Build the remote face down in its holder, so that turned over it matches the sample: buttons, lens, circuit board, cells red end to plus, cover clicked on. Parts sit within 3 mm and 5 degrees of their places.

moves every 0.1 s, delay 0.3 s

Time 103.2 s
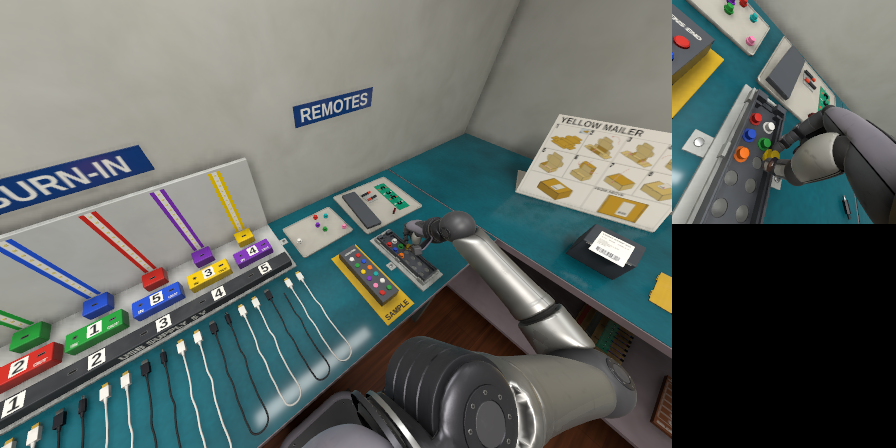C547 R555635354500600500468500595002t512528605i513549605m506537558r492535551e593602264 E464547

hold
hold
hold
R498500501
hold
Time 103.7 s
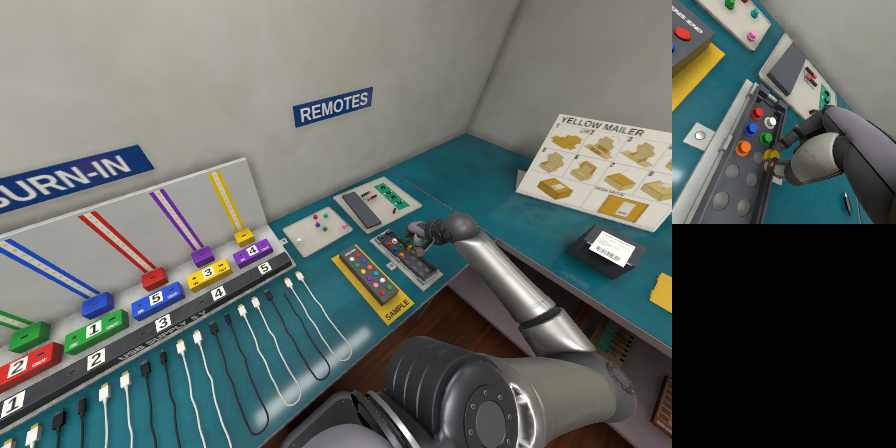C547 R555635353500600500468500595002t512528605i513549605m506537558r492535551e593602264 E464547

hold
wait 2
R498506501
R498512502
R498515502t502506498i501495499m500500499
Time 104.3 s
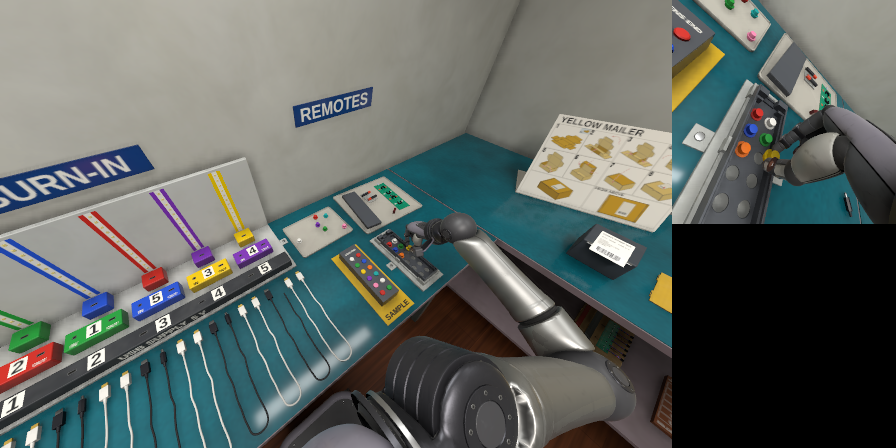C547 R555635354500600500468500595002t512528605i513549605m506537558r492535551e593602264 E464547

R498514502
hold
R499504500
hold
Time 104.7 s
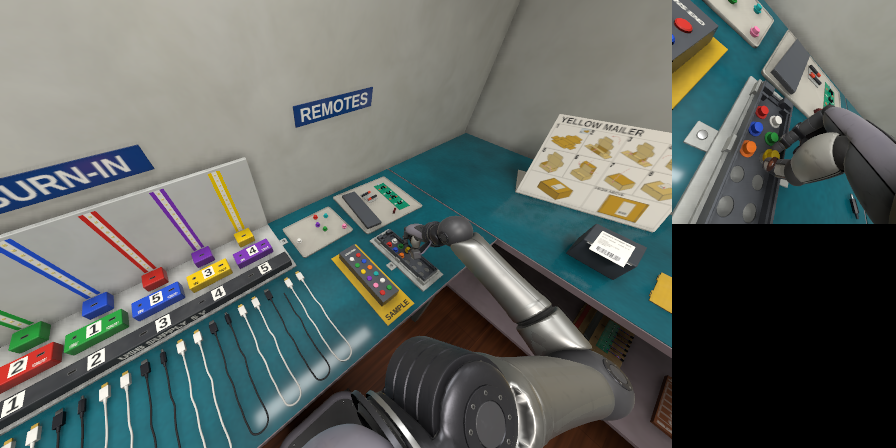C547 R555640354500600500468500595002t513529604i513549606m506537558r492535551e593603265 E464547

hold
hold
Rt500503499i500497499
Rt500499500i500499500
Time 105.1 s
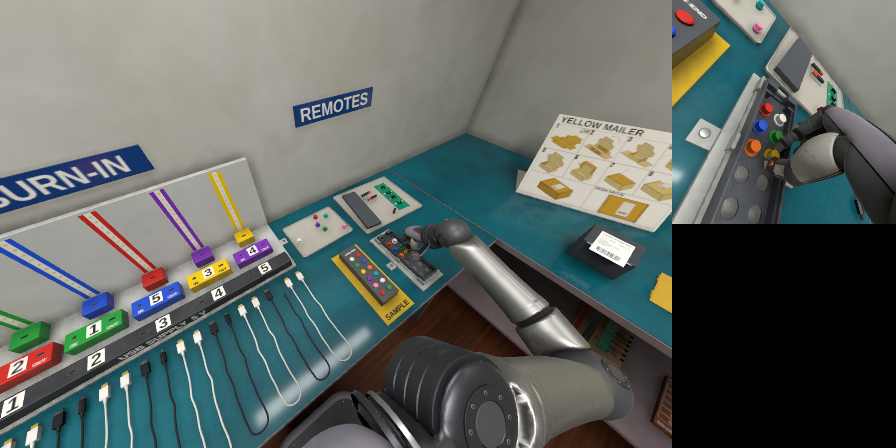C547 R555641355500600500468500595002t513529604i513549606m506537557r492535551e593603265 E464547

Rt500499500i500502500
Rt500498500i500503500
Rt500497500i500504500
hold
Rt500499500
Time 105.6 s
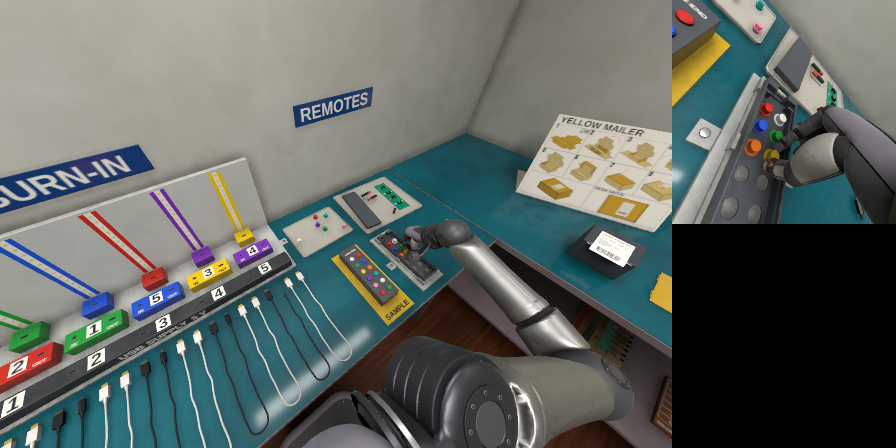C547 R555641355500600500468500595004t513527604i513550606m506537557r492535551e593603265 E464547

Rt500501500i499502500
R499496500
R499488500
R494480503i500502500m500500501r500500501
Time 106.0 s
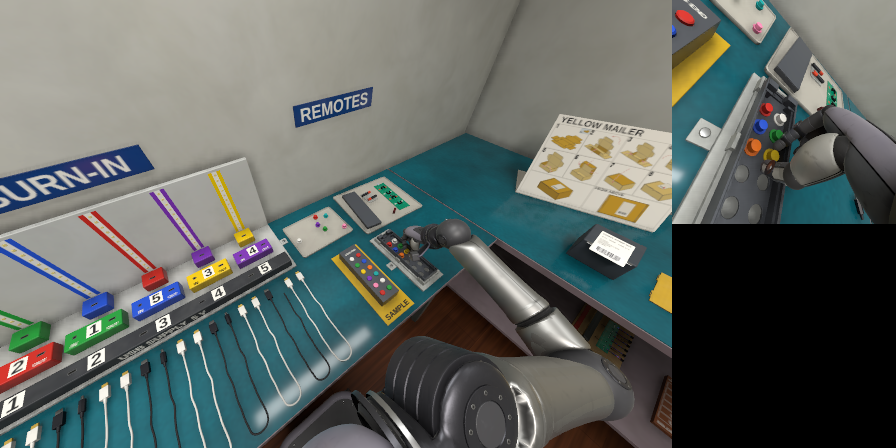C547 R555641354500600500468500595007t513525604i513553606m506537557r492535551e593603265 E464547

R487473507i500500499m500500502r500499503e500495515
R473474517500498500500t499499500r500499504e498490531
R456481528500493500500i500499500m500500502e495482548
R441490538500487500500r500500502e490471563
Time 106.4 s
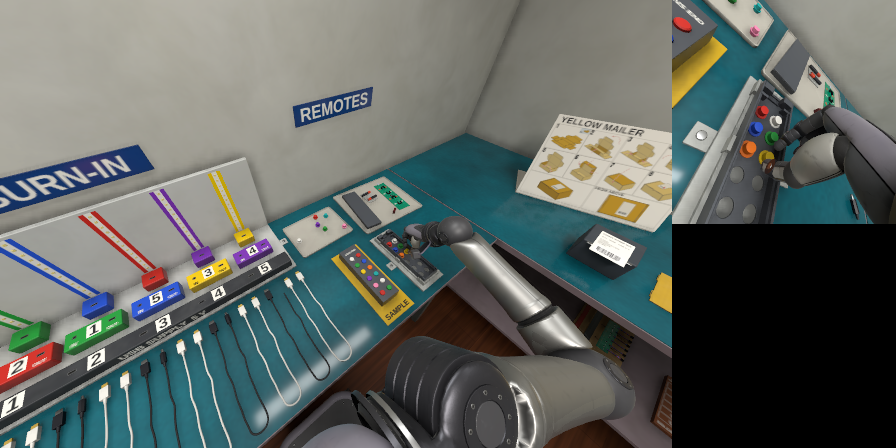C547 R554637355500600500468500595007t513526604i513555606m506537558r492535551e593601267 E464547

R432495543500481500500i500499500m499500502e483459571
R429498545500477500500e475448572
R428499546500476500500m500500502
R429499546501475500500
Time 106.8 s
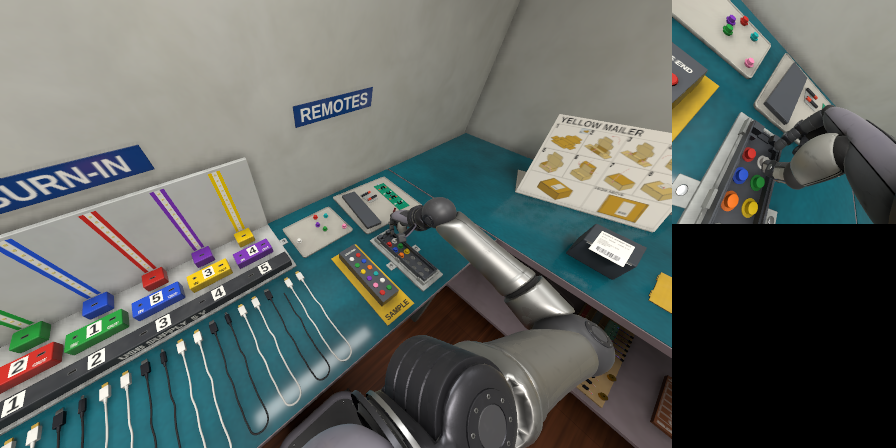C547 R539631365500600500459500591008t512525604i513554606m506537560r492534555e590593286 E464547

R430499547501476500500m500500501e432438565
R432500546501478500500e424461556
R433502543501483501500
R442509534501488501500
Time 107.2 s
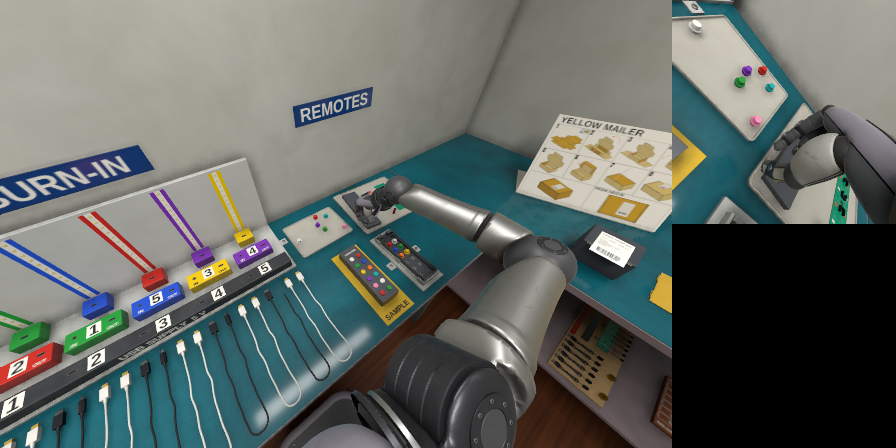C547 R515631380501600499435501576007t512525604i513553605m506537562r492534555e574570310 E464547

R457516524
R475517513
R489512506
R496505501501500501500
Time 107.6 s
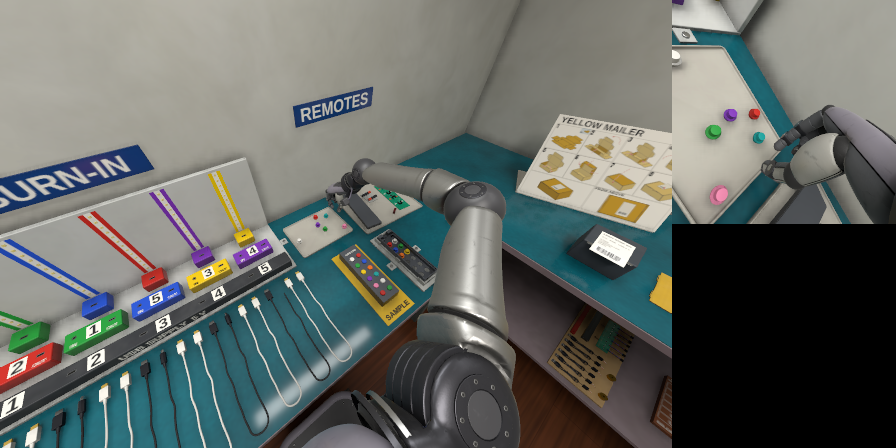C547 R495632394501600499421502562007t512525604i513553605m505537562r492534555e551567323 E464547

hold
hold
hold
hold
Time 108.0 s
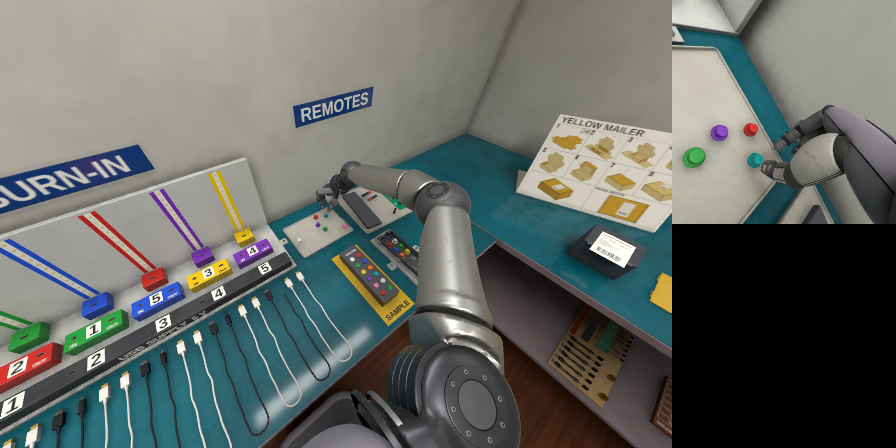C547 R490636397500600499421501561007t512525604i513553605m505537562r492534555e547569324 E464547

hold
R501498499
hold
hold
R500498498
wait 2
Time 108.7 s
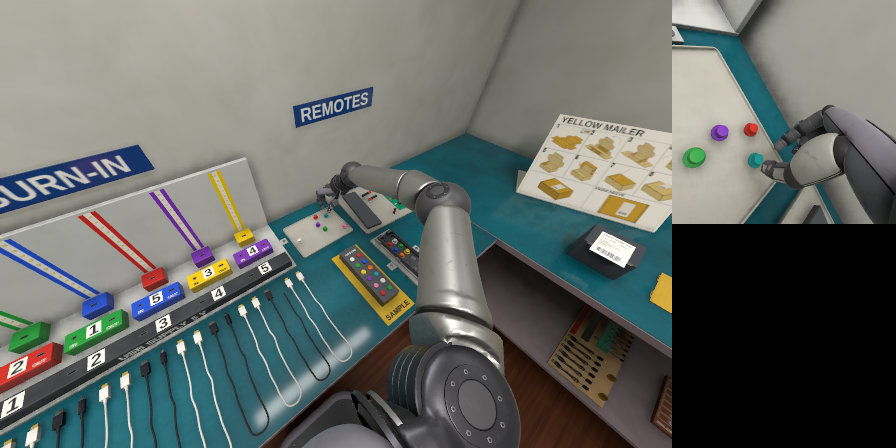C547 R490636397500600500421500561007t512525604i513553605m505537562r492534555e547569324 E464547

R500499499
R500500499t500498500i500502500
R499507498
R499514497
R499518498
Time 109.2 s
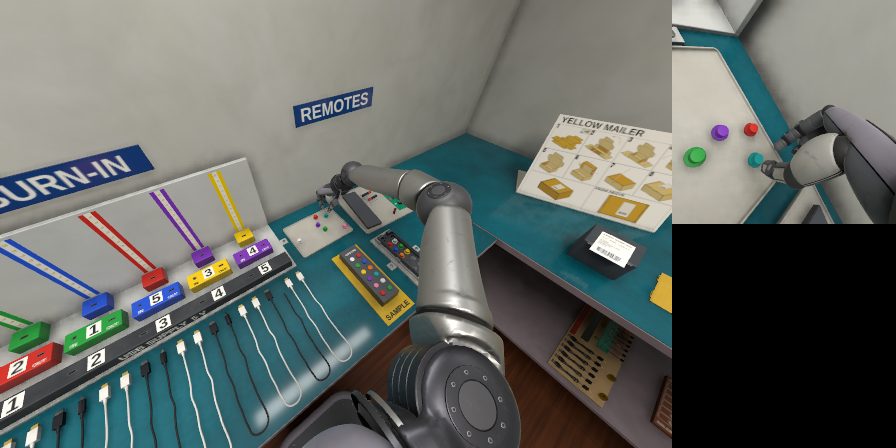C547 R491636396500600500421500561008t512525604i513554605m505537562r492534555e548569324 E464547

R499517498
R499511498
R500505499
hold
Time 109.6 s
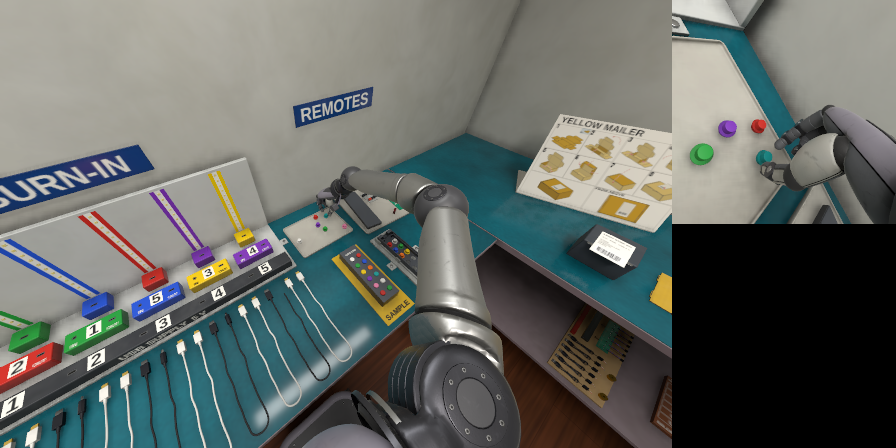C547 R490642396500600499421501561010t512523604i513555605m505537562r492534555e547571325 E464547

R500499499
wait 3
Rt500505500i500496500
hold
Rt500505500i500495500
Rt500505500i500495500
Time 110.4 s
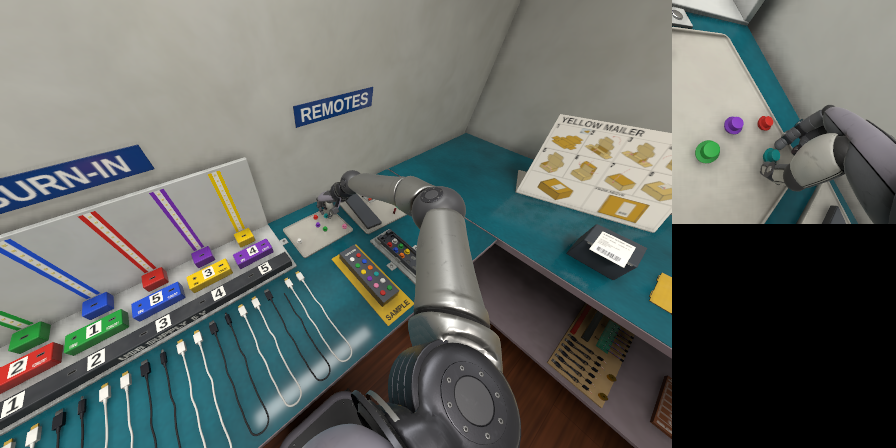C547 R490643396500600500421500561010t512523604i513555605m505537562r492534555e546572325 E464547

Rt500502499i500498499
Rt501504498i501496498m500500498r500500498
R500498499t501505498i501495498m500500497
R502486497t501506499r500500497
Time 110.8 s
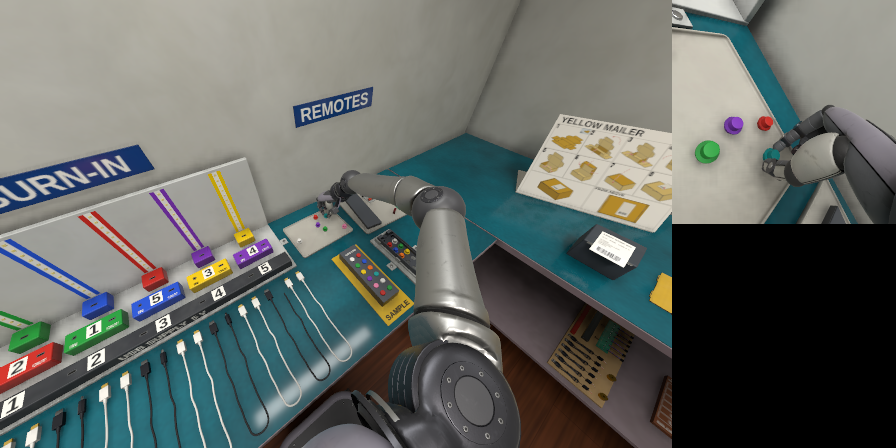C547 R490643396500600500421500561003t512528605i513551606m505537562r492534555e546572325 E464547

R506472494t500505499m500500497
R520465483
R535466471r500501499
R550477460e568500466
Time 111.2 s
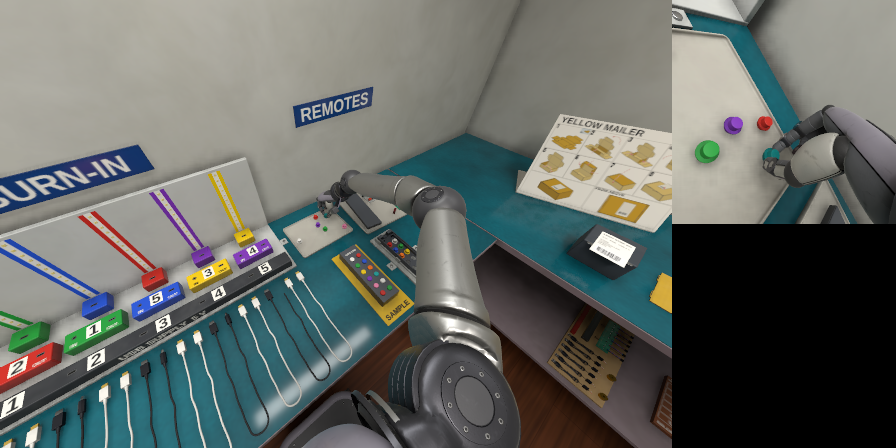C547 R491641396500600500421500561002t513529604i513550605m505537560r492534553e548570324 E464547

R557488452
R561497449
R561499448
R561500448
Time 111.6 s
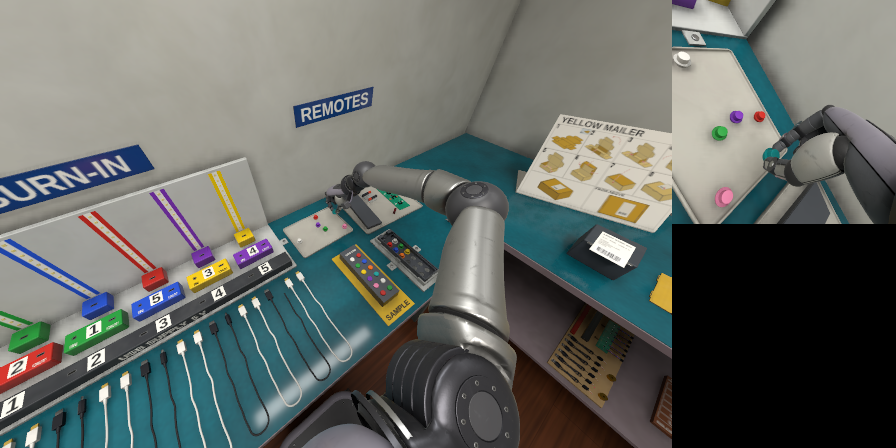C547 R503631386500600500421500561002t512529604i513550605m505537558r492535551e569568314 E464547

R561500448
R563500448
R564501449
R561502452
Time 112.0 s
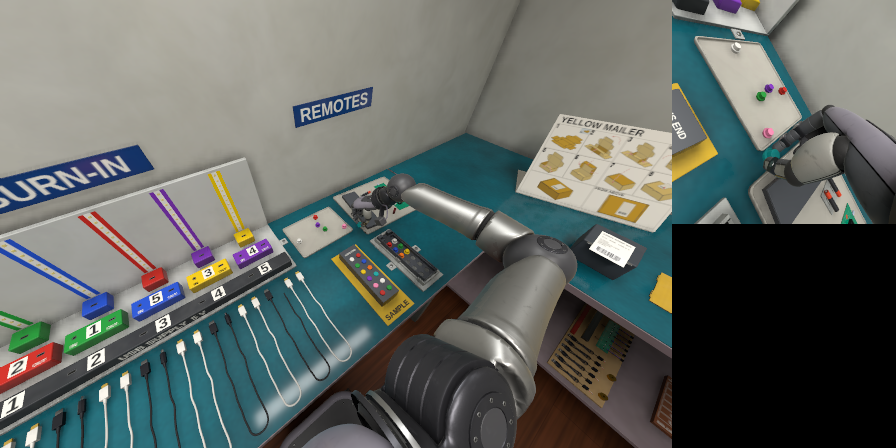C547 R524630369499600500421499561002t512529604i513550605m505537558r492535551e587588293 E464547

R554505457
R541511467
R528515478
R515513488e499508483
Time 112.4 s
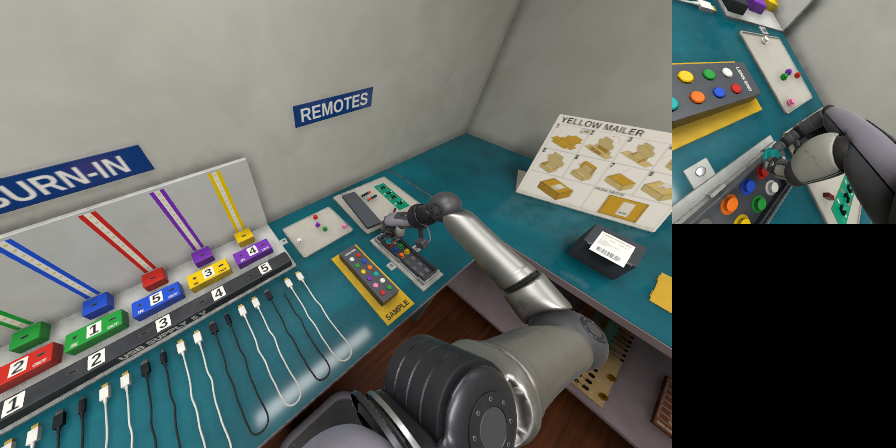C547 R544631353499600501421499561002t512529604i513550605m505537558r492535551e592601271 E464547

hold
hold
hold
hold
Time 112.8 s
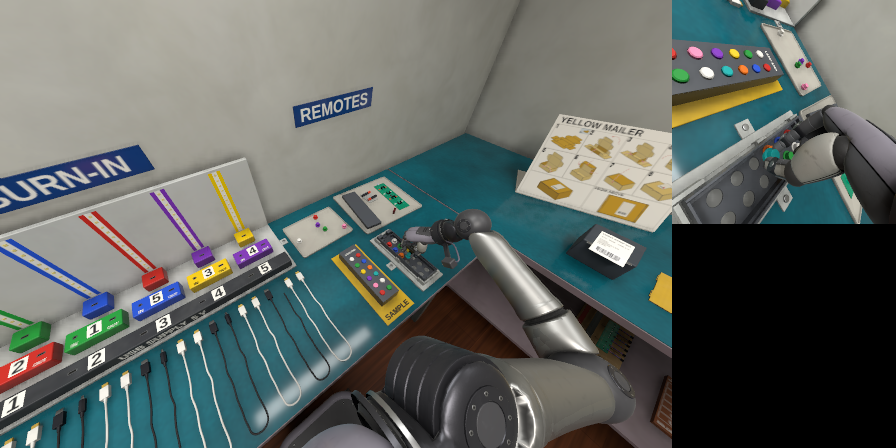C547 R554635345500600500421500561002t512529604i513550605m505537558r492535551e592604263 E464547

hold
hold
R498500501
hold
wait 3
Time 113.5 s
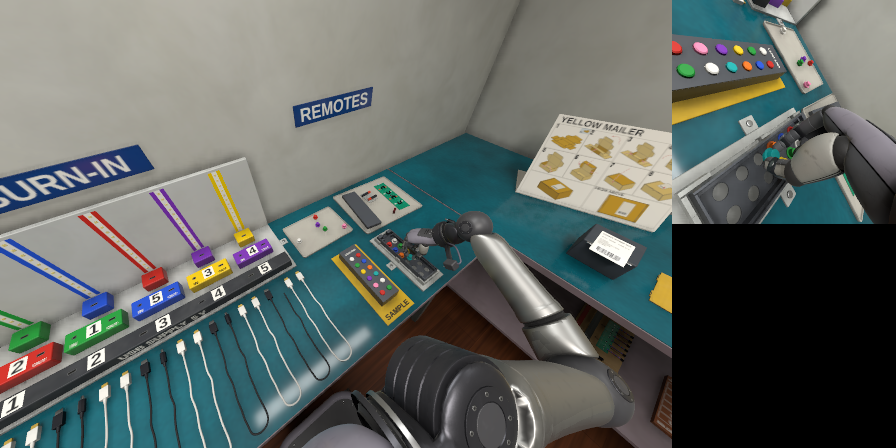C547 R554636345500600500421500561002t512529604i513550605m505537558r492535551e592604263 E464547

R499506500
R499512500501500500500
R499515500
R499513500
R499509500
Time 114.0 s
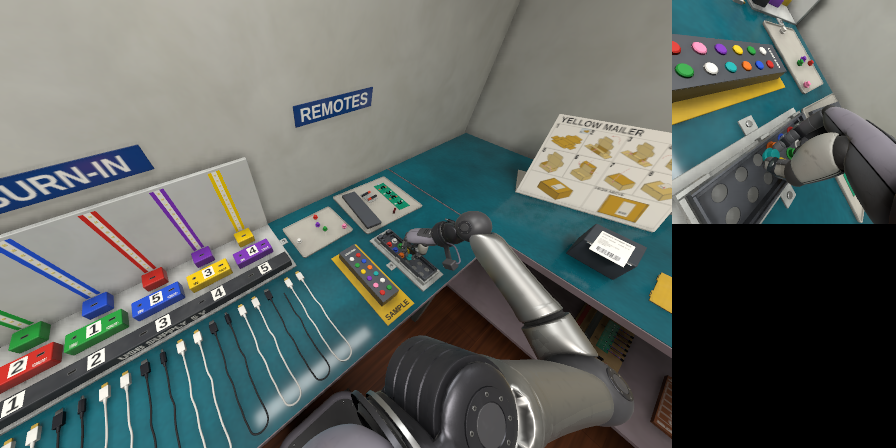C547 R554637346500600500421500561002t512529604i513550605m505537558r492535551e592604263 E464547

hold
hold
hold
hold
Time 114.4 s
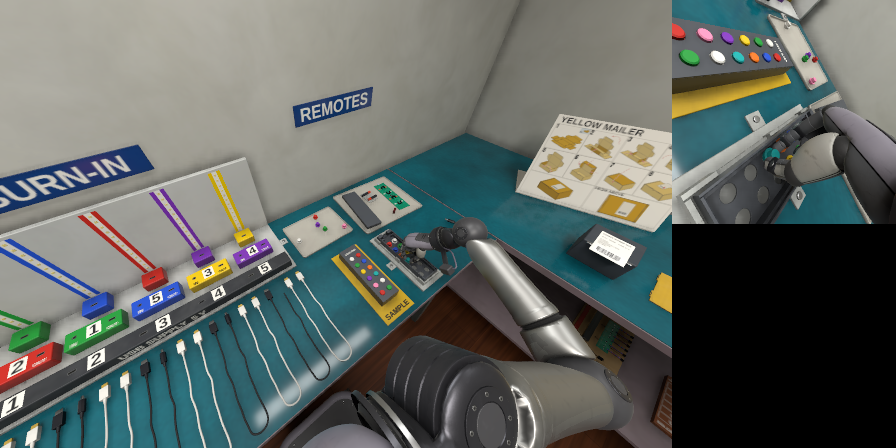C547 R554641346500600501421500561002t512529604i513550605m505537558r492535551e592605262 E464547

Rt501504499
hold
hold
hold
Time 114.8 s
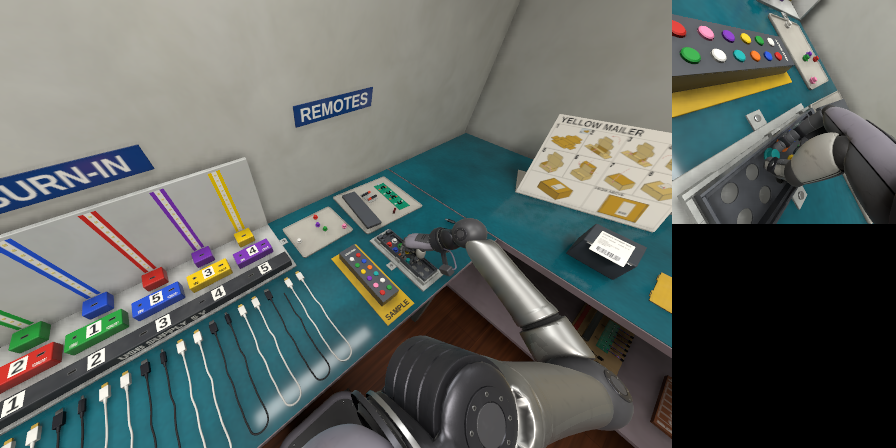C547 R554641346500600501421500561002t512529604i513550605m505537558r492535551e592605262 E464547

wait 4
Rt501502500i500498500
Rt500501500i500499500
Rt500499500i500502500
Rt500498500
hold
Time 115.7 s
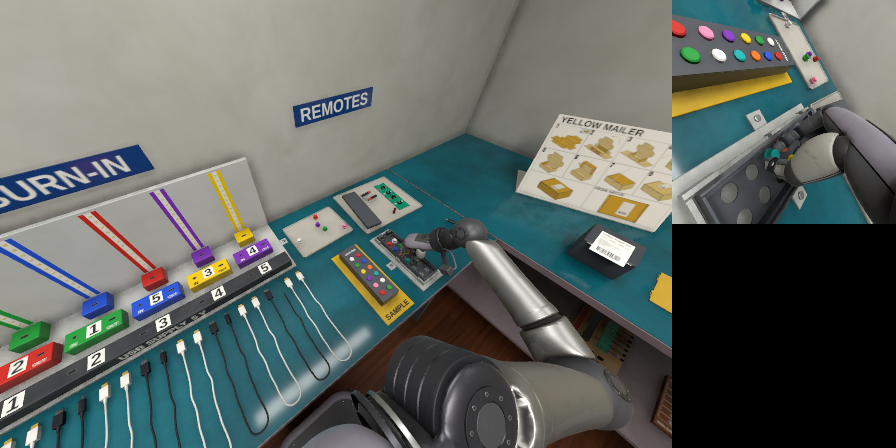C547 R554641346500600501421500561002t513529604i513550605m505537558r492535551e592604262 E464547

hold
R499496500
R499488500
R495480502t500498500m500500501r500500501
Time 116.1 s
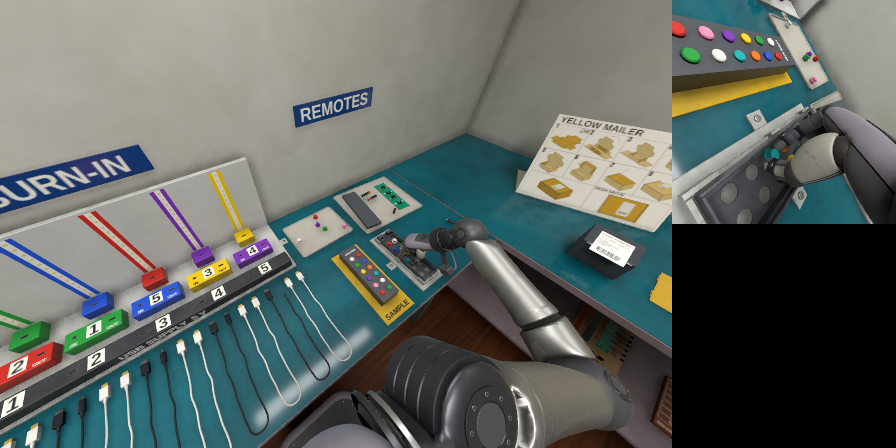C547 R554641346500600501421500561004t512528604i513552605m505537558r492535551e592605262 E464547

R489473505i499501500m500500502r500499502e500496513
R476475512500501500500m500499503r500499503
R461480522500504500500r500499503
R447489529500509500500i500501500m500500502
